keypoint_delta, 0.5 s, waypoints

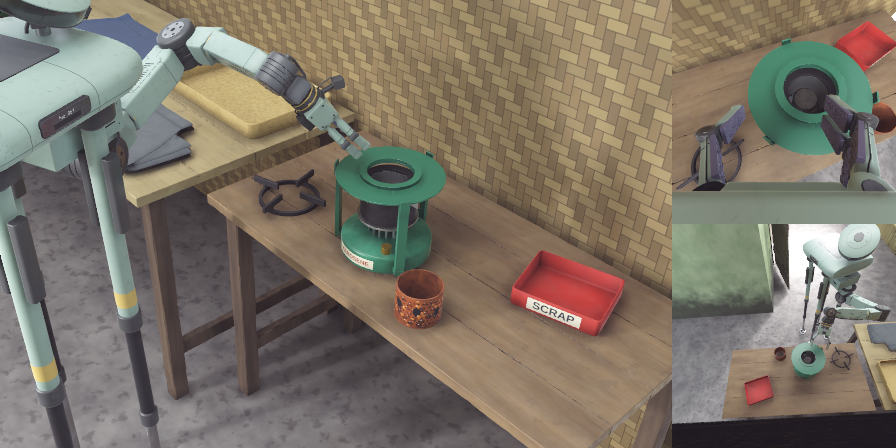R 52 876 1576, 66 72 22, 33 -1 -94, 96. Base. Camera 1901, 1 58 82, 100 -2 0

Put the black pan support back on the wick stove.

R464517553428500534505501579 B500500500
